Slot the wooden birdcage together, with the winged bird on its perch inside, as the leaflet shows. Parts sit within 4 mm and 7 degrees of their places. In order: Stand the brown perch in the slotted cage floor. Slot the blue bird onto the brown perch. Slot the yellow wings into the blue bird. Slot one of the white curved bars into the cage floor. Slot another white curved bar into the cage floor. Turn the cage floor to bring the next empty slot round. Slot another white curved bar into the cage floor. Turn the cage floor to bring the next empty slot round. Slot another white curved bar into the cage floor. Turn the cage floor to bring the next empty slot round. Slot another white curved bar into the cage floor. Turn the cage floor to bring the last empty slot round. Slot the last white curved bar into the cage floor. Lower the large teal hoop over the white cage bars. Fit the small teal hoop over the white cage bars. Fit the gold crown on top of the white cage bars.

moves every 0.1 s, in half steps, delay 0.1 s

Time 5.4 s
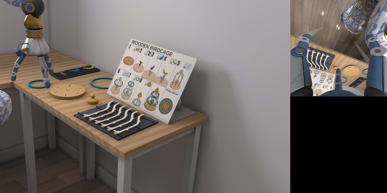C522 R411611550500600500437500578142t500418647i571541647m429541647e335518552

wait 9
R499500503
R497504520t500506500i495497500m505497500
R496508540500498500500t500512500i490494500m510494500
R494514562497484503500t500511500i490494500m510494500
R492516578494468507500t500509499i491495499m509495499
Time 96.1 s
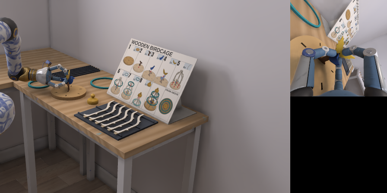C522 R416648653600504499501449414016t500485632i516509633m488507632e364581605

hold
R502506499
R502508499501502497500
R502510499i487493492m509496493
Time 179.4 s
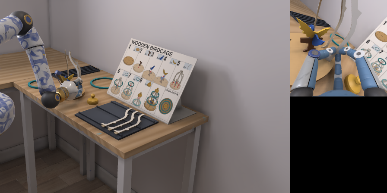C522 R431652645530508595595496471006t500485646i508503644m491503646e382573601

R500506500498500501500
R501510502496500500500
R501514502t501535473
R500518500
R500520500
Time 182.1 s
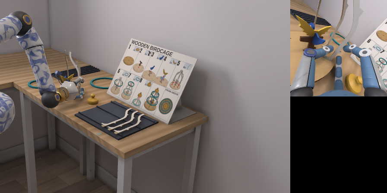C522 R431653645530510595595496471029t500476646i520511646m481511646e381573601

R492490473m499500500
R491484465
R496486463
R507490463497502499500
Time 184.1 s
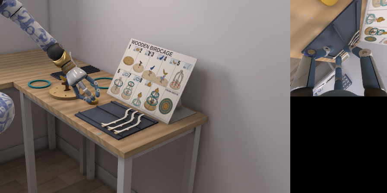C522 R455649602565571473568430480030t500477646i520511646m480511647e360548596

R552496446511540550500
R550496446531534552500
R546498448547528549500
R547500445557524542500
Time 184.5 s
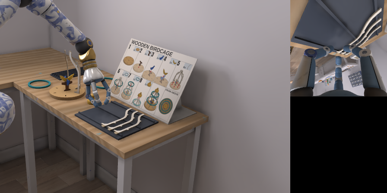C522 R464650589528588461579456458030t500477646i520511646m480511647e391542585

R554502439557522532500
R558506433548522520500
R549516443531518509500
R535522458515512505500
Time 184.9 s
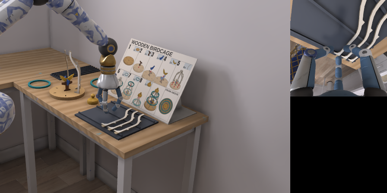C522 R474651577502600494576494435030t500477646i520511646m480511647e413537560

R519518478
R508512488
R504506494
hold
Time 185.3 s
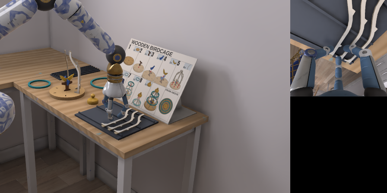C522 R479655571500600500573500431030t500477646i520511646m480511647e419540554

hold
hold
hold
R501510504
R505522509
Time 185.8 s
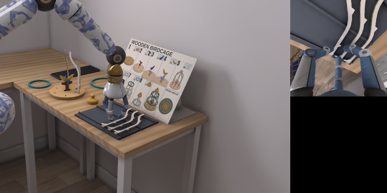C522 R479655571500600500573500431030t500477646i520511646m480511647e419540554

R505530509
R505530507
R501522504
R500516500
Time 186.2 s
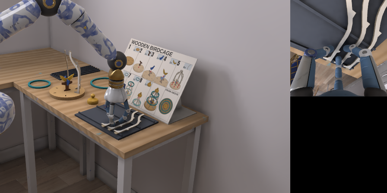C522 R480661573500600500573500431030t500477646i520511646m480511647e422544555

R500508500
hold
hold
Rt500504500i496498500m504498500
hold
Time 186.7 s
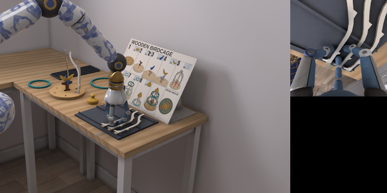C522 R480663573500600500573500431030t500477646i520511646m480511646e422545556

Rt500504500i496498500
Rt500504500i496498500m505498500
Rt500504500i496498500m505497500
Rt500504500i496498500
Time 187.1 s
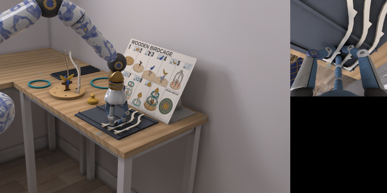C522 R480663573500600500573500431022t500483646i515509646m481510647e422545556

Rt500504500i496498500m506497499
Rt500504500i496498500m507496499
Rt500499500i500499500
Ri501500500m507496499
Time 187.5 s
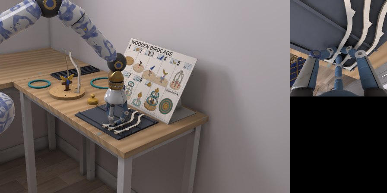C522 R480662573500600500573500431016t500486647i512508647m483510648e422545556

Rm508496499
hold
Rm509495498
Rm509495498
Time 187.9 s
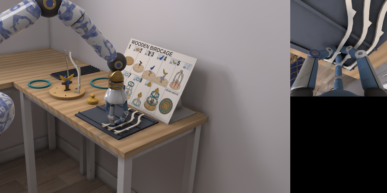C522 R480662572500600499573500431017t500484647i513508647m485509649e422545556

Rm510495498
hold
Rm511494497
Rt500504498i494496497m512494494
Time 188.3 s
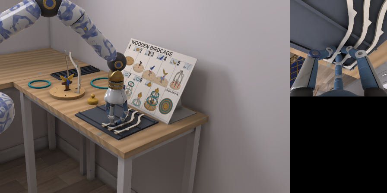C522 R480662572500600499573500431016t500484647i513508647m486508650e422545556

Rt500510495i487492492m519489488
Rt500516492i481489488m520488485
Rt500517491m519488486
Rm517488487
Ri484490490m517487488
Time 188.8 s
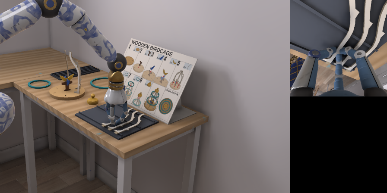C522 R480663573500600500573500431007t500485646i509505645m493505646e422545556

hold
Rm516487488
R500498500
R500490500
R500482500
R499476498
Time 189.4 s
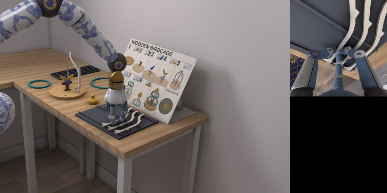C522 R480663573500600500573500431007t500485646i509505645m493505647e422545556

R499472498i485489489m515486488
R500470500
R500476500
R500488500
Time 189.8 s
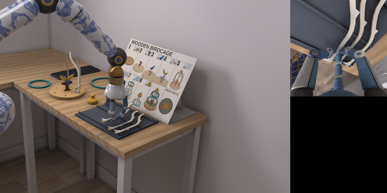C522 R480656573500600500573500431007t500485646i509505645m492505647e420542555

hold
hold
R494492502t500525484i477484481m524481479
R487482509t500530479i471481473m530478471
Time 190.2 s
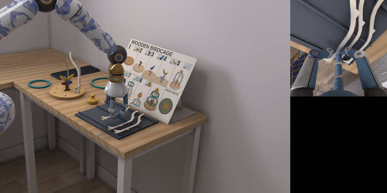C522 R480655573500600500573500431007t500485646i509505645m492505647e420541555

R461472528t500531479i470481473
R434470545503498501500i471481473m531477470
R413476553513498499500t500530479i472481474
R407486553524504495500
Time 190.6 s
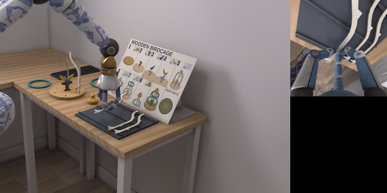C522 R470650580500600502573501432006t500486646i508505644m492505646e414535557

R404496550531520486500
R406502540534538478500
R412506532534550476500
R418510525531550475500m530477471
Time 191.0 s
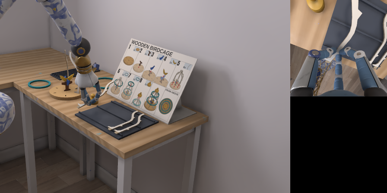C522 R451649591515596523560509421005t500486645i508505644m492505646e403523552

R420510531515532460500
R421506541496516446500e436506589
R426500558493510436500
R435496570499510430500
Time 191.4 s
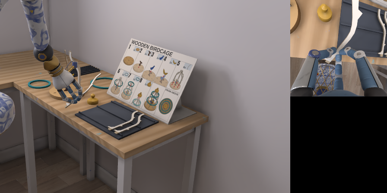C522 R435650599549584524544500410005t500486645i508505644m492504646e396520556

R446492572505510429500i473480475m530476471
R453490574509512428500
R460490575513516428500
R462492575518516431500
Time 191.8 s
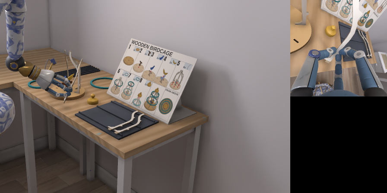C522 R425647613585548520532484407006t500486645i507505644m492504647e381534583

R464494578524516439500t500531478m529477471
R463496583528514451500
R470504572525510469500
R480510553520504486500i474480476m529476472
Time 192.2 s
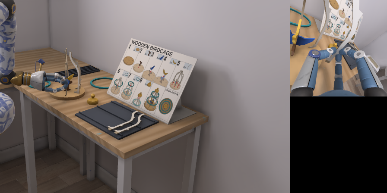C522 R418644629599509514515491402005t500486645i507505644m492504647e366558600

R491510531
R496510517
hold
hold
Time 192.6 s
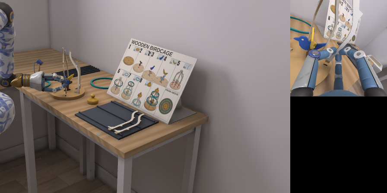C522 R416647635599504513513497401006t500486645i507505644m492504647e362566603

hold
R500500500
Rt500531477i475480477
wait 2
R501502502496502506500
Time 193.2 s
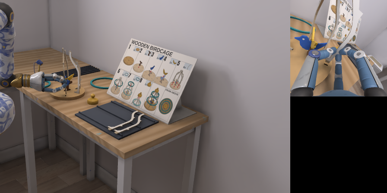C522 R416647635599504514514497401006t500486645i507505644m492504647e362566603

R501506504492506512500
R503508503494506511500
R503508501496502506500i476479477m528476473
R500508500
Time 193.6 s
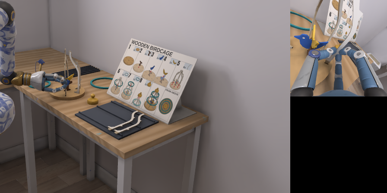C522 R416648636599510510511494401006t500486645i507505644m492504647e364565603

R500508500
R500508500
R500508500
R500508500501500502500
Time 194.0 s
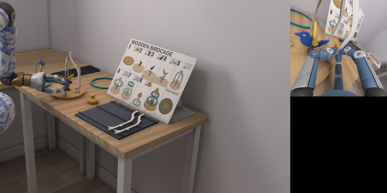C522 R416650636599511510511493401006t500486645i508505644m492504647e364566603

R500508500
hold
Rt500532476i476479477m526476474
hold
